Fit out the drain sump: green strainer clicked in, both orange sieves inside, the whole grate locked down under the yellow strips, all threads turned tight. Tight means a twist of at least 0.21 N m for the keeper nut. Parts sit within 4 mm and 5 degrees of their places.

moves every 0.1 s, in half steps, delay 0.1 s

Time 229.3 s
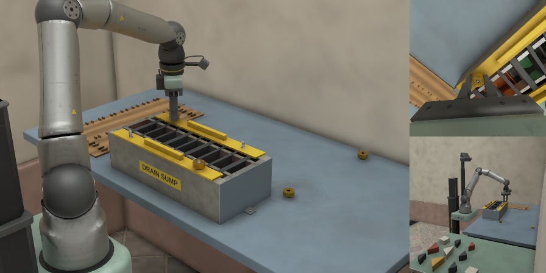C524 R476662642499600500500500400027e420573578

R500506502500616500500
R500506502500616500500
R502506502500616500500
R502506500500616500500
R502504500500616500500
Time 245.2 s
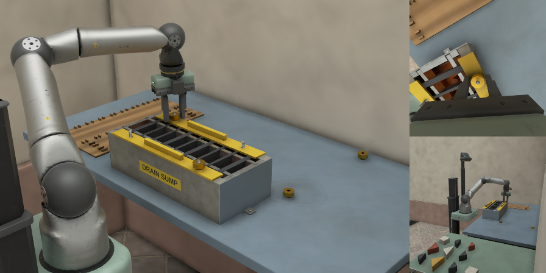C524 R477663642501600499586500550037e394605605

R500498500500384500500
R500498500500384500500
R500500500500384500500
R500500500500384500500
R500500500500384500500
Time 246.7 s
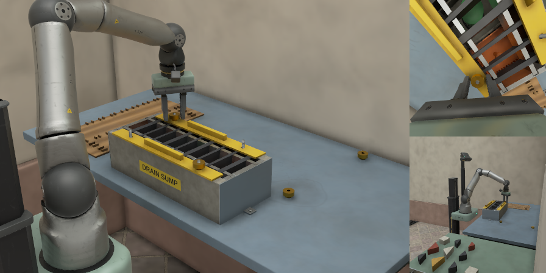C524 R477663642500600500403500475037e415576582

hold
hold
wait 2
R500500500500516500500
R500500500500536500500
R500500500500564500500
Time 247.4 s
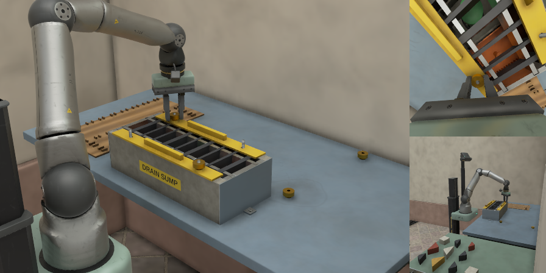C524 R477663642500600501402500481027e415576582

R500500500500590500500
R500500500500602500500
R500500500500606500500e467528524
R500500500500606500500
R500500500500606500500
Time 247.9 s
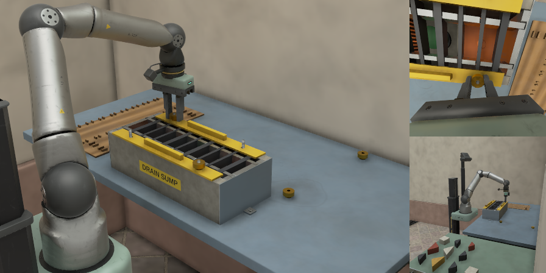C524 R477663642500600501423500564027e407582588

R500500500500606500500
R498500500500606500500
R498500500500608500500
R498500500500608500500
R498500500500606500500
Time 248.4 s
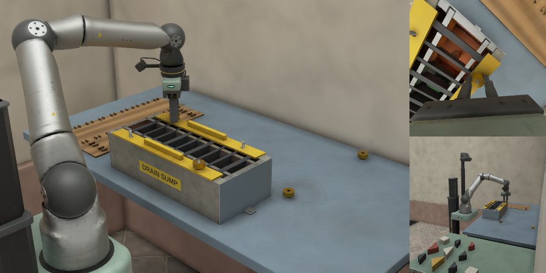C524 R477663642501600500514500599027e399592597

R498500500500604500500
R498498500500606500500
R498498500500606500500
R498498500500606500500
R498498502500606500500e492546527
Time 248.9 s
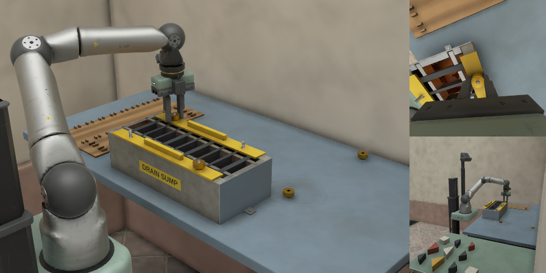C524 R477663642500600500591500541027e394604604

R498498502500604500500
R500498502500594500500
R500498500500568500500
R500498500500544500500
R498498500500524500500
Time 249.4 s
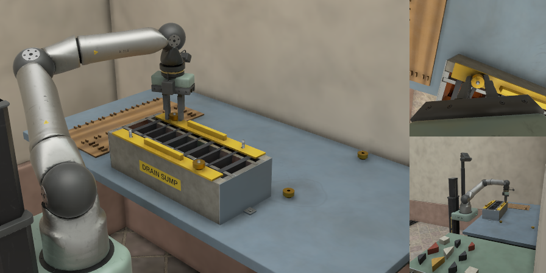C524 R477663642500600499594500465028e393613610

hold
hold
R498500498500504500514
hold
hold
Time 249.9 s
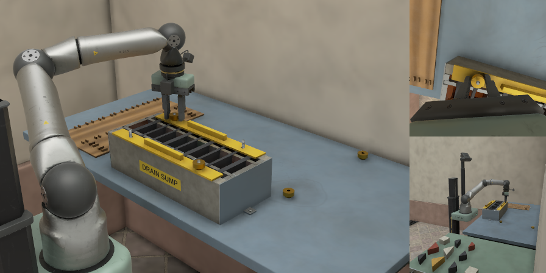C524 R476663642500600500591500459042e393614610

R502500500
R502498500
R500488500
R500472500500496500506
R500440500500482500500e511474491
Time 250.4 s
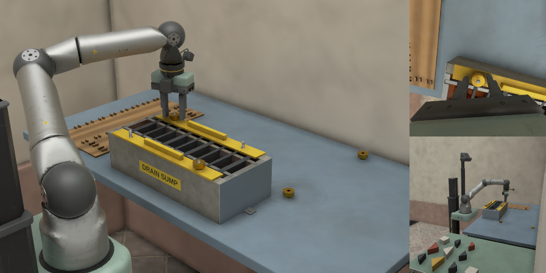C524 R476661642500600499591500459042e393614610

R502412500500464500500
R502406498500438500500
R500416498500416500500
R500448500500410500500
R500478500500414500500
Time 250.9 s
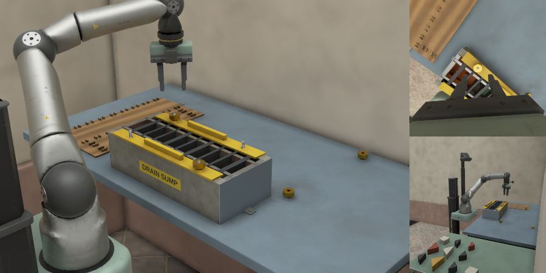C524 R477640642501600500599499512048e397601603

R500494502498438500500
R500498500500464500500e504492494
R500500500500484500500
hold
hold
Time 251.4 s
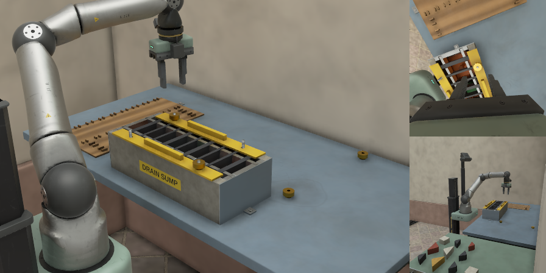C524 R477638642501600499586500551048e398594599

R500500500500500500500
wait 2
R500496500
R500486496502496498500
R499472490504490494500
R501456484505486490500e486472465
R503442480507482486500e483462453
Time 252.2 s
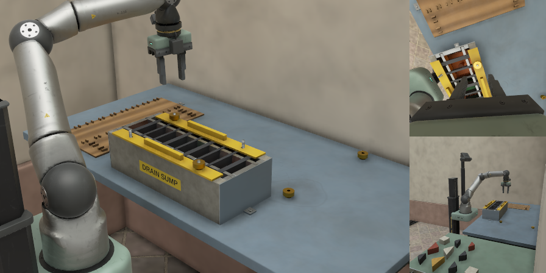C524 R477634641504600501583496555048e397593597

R506430472509478483500e482456443
R510422463511476481500e486454433
R519418453511474479500e491450422
R527418446509470479500e499448416
R538424439507468480500e508446411
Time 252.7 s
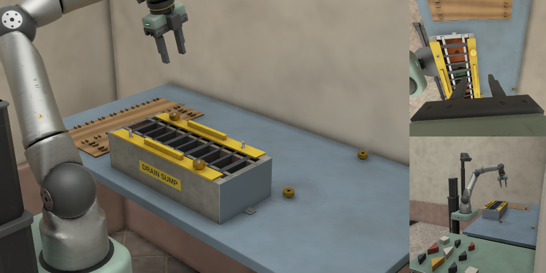C524 R480613631520597513567477571048e393581580

R550434433507468480500e520448407
R562446430505468480500e532450404
R574464431501468482500e548456407
R582484435497468484500e561462414
R590506440493468484500e571468423
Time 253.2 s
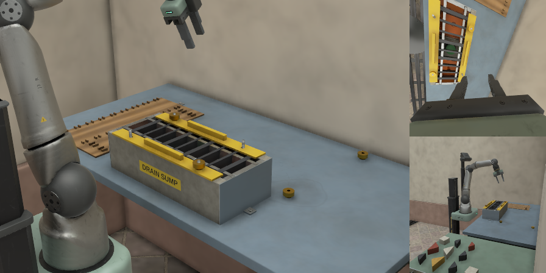C524 R496599612531592525536464586048e401567554

R595528450491466487500e580476435
R596548462487466489500e587484448
R590564472483466489500e590490462
R583576483481466489500e589496476
R576584493481466491500
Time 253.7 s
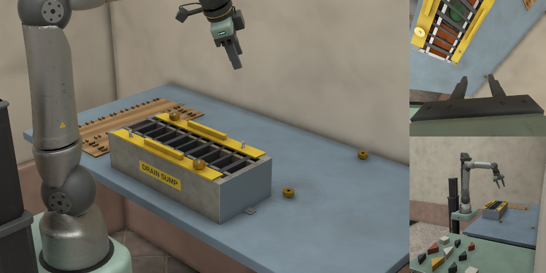C524 R522610601533591525502473596048e424561538

R566588500482466493500
R554588505480468493500e573510507
R543584507482470493500e561512516
R533576510484474495500e551512519
R524564506486478497500e541510517
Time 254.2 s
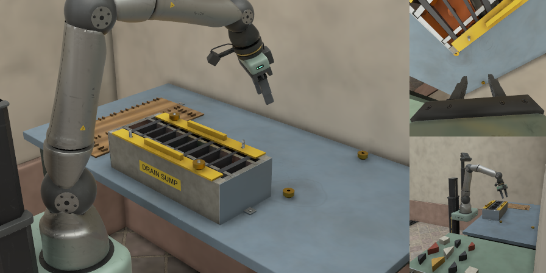C524 R537634601531593518471491595048e445563538

R517552509488482497500
R510536507492486497500
R506520504494492498500
hold
hold
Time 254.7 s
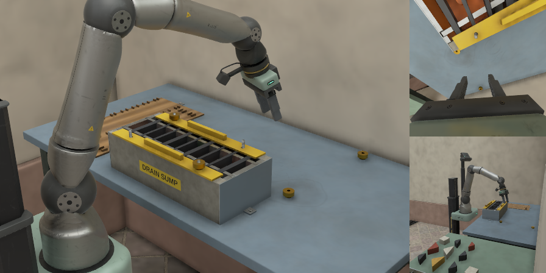C524 R541645603531594514458500591048e454565541

hold
R500500500
hold
R500490500
R504478502
R519476509502498498500
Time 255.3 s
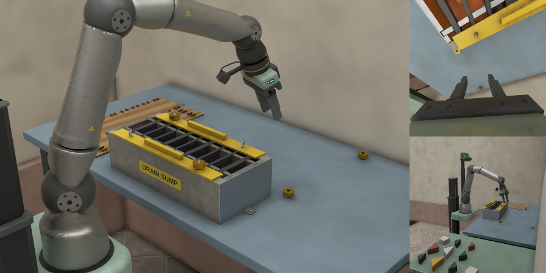C524 R541643603531594514459500591048e454565541

R539482518502494496500
R564488528504490494500
R585496537504488494500
R593500542504486494500
R595500544505486492500
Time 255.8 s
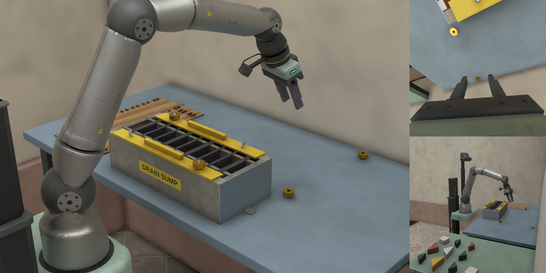C524 R557640610534592519452500587048e464569544

R593502544505486492500
R593508544505486492500
R589524542505488492500
R585542539505488492500
R577558537505488492500
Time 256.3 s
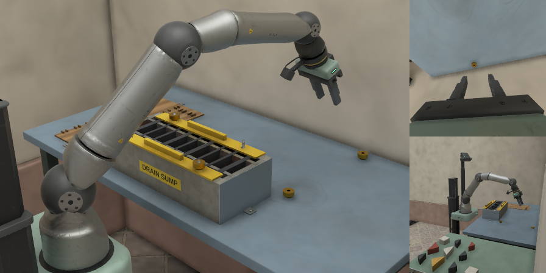C524 R582643621537589527441500581048e486584551

R570566534506490494500
R568570532506490494500
R568574530506490494500
R564574530506492494500
R558576528504492496500
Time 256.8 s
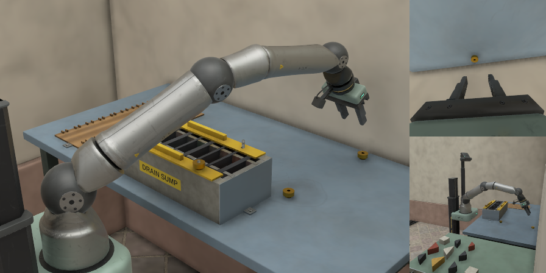C524 R602662630538585535433500574048e502605559

R543578521504494496500
R529574512502496496500
R514548507502498498500
R504528504
R500508500
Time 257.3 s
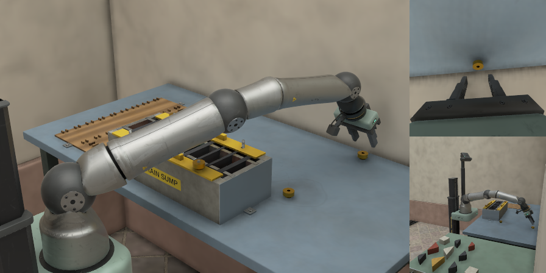C524 R610680634539584538430499571048e510626565

hold
R500500500
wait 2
R498506502
R498514504498498500500
R498530502
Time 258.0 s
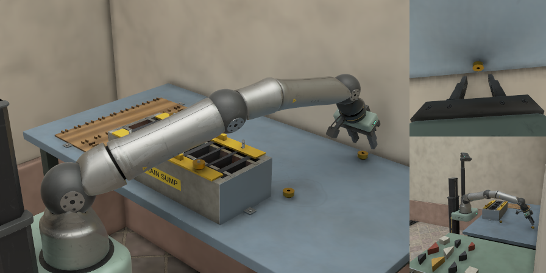C524 R610681634539584539430500572048e510626565

R498542500
R500540500
R500528500
R500514500
R500504500500500500460
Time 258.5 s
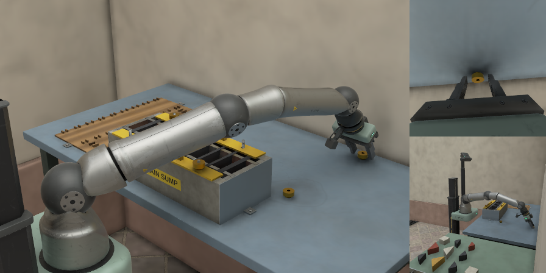C524 R610690635538584538429500571048e511629565

R500502500500500500460
R500500500500500500460
R500500500500500500490
R500498500500500500490
R500488500500500500490
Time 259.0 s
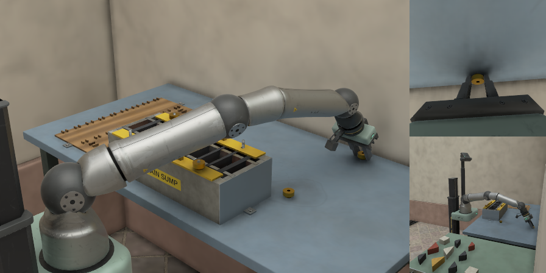C524 R610691635538584538429500571028e511629565

R498474500
R488446497500490500500
R473420492500478500500
R453410483500460500500
R436416478500446500500
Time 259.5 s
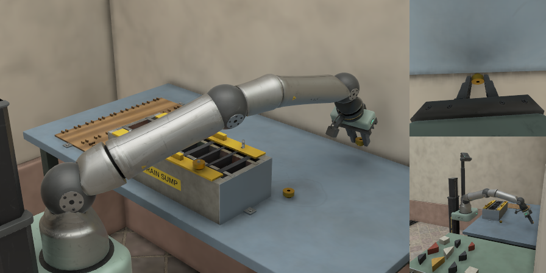C524 R606677634534584542422501562028e510622562

R426422473500440502500e495450426
R422424473500436502500
R420428469500432502500
R414434467500428502500
R405452462500422502500
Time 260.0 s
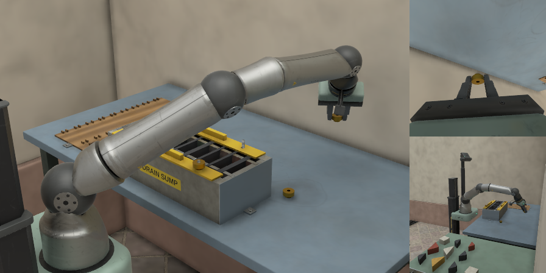C524 R585656626504584554400500507028e508608545

R397468456500416502500
R393486453500410502500
R393496451500408502500
R392502447500408502500
R392502445500408502500
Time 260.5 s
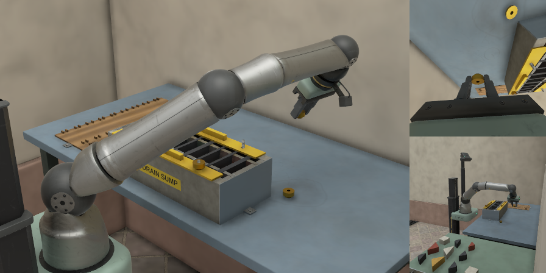C524 R557650614464584540426501433028e507605535

R394500445498408502500e493490484
R398500444498408502500
R404502446498412502500
R413502449498420502500
R437508462500440502500
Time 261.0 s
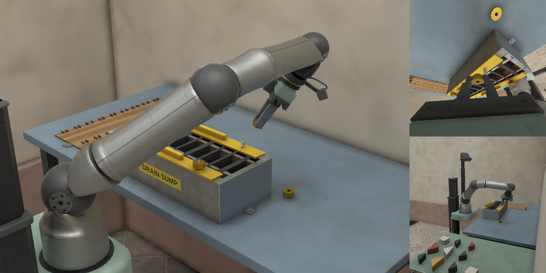C524 R529650600446584499501500400028e504600531

R464516476500464500500
R483518489500482500500
R494516496
R500512500
hold
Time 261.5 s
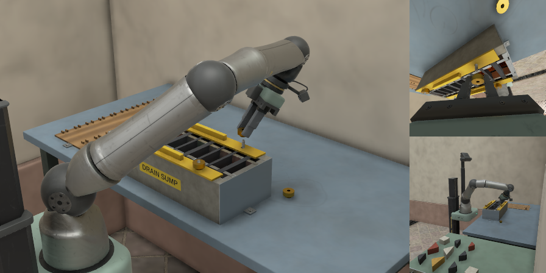C524 R522654595447584486525500403028e502598528

hold
hold
R500506500
R500514502
R498514502
R496510500
